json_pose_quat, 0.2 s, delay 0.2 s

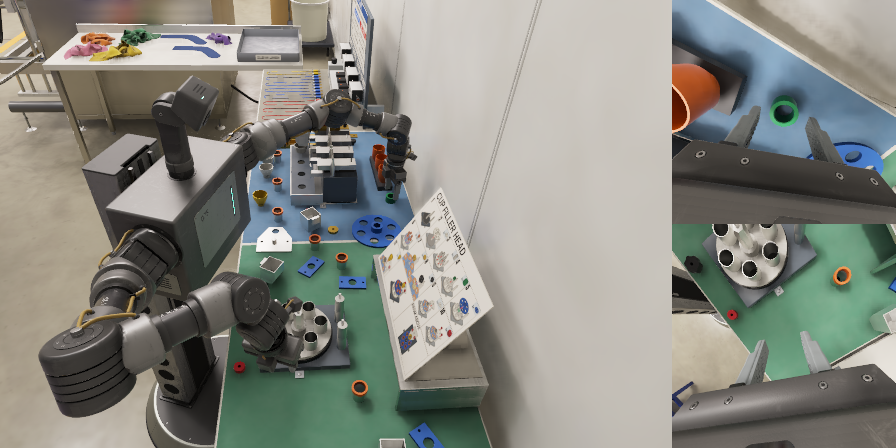R 409 -297 1018, 1 26 -97, 100 -4 0, 46. L 503 648 846, 0 0 -100, 57 -82 0, 64. Base. Camera 648 -809 1869, -19 75 -64, 96 27 3
{"right": {"position": [0.409, -0.297, 1.018], "rotation": [0.091, -0.714, -0.687, -0.095], "gripper": 0.046}, "left": {"position": [0.503, 0.648, 0.846], "rotation": [0.000, -0.954, -0.300, 0.002], "gripper": 0.064}, "base": [0.000, 0.000, 0.000]}

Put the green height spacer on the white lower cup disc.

{"right": {"position": [0.410, -0.296, 1.018]}, "left": {"position": [0.504, 0.650, 0.820], "rotation": [0.000, -0.954, -0.300, 0.001]}}
